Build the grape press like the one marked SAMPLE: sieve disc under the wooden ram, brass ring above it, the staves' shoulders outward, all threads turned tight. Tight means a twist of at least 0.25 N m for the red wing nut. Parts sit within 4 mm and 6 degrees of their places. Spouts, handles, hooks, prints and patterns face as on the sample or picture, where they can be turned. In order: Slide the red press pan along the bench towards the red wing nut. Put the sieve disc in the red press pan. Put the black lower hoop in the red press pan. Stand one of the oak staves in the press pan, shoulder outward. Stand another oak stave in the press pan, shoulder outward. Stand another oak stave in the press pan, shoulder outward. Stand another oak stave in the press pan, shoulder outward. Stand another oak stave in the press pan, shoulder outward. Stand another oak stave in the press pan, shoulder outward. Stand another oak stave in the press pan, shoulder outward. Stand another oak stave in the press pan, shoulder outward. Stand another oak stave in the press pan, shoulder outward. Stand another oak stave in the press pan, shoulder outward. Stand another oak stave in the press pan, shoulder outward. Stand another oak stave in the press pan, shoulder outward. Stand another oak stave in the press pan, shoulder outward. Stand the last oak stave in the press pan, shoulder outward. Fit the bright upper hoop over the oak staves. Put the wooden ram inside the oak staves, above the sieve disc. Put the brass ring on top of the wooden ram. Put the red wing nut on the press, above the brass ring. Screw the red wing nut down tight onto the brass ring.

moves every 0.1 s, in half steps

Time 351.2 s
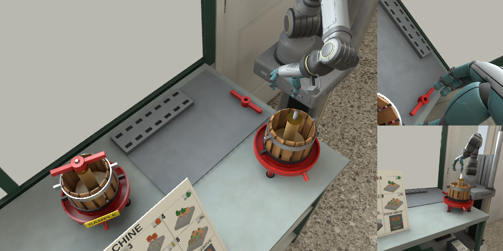C553 R557691420503600504423500564050t512508605i520570605m506570605e587636481

hold
R496500501
R494504503500502500500
R491512505501506501500
R487522510501512501500
R481534515504518502500e485504490
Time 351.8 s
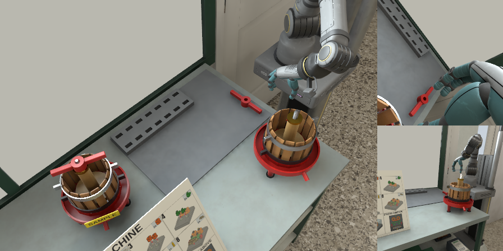C553 R555694421502600505426499567050t512508605i520570605m506570605e587636480

R475542521504524502500e476506487
R471552527506530503500e466508485
R469558532506534503500e462510486
R469562540506538503500e456510489
R470564544507540502500e449510493
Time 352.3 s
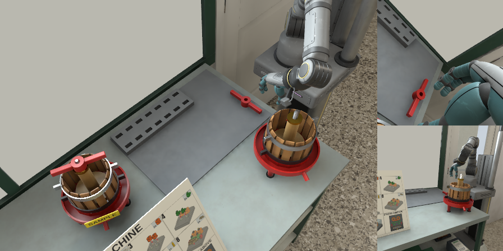C553 R549706427502600508444494582050t512508605i520570605m506570605e580638477

R470562550506542500500e443510498
R473560553504544502500e438512504
R477554555503546500500e436512514
R481548556501546501500e433512522
R486538555500546500500e434510532
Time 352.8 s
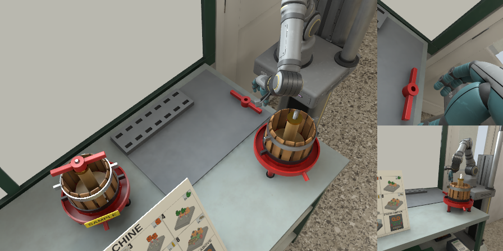C553 R545718439504599510474491596050t512508605i520570605m506570605e567640479

R487528553497546503500e437510541
R492520549496544501500e442510546
R493512545494542503500e449510551
R493506539494538503500e458508551
R495500535493534504500e465506550
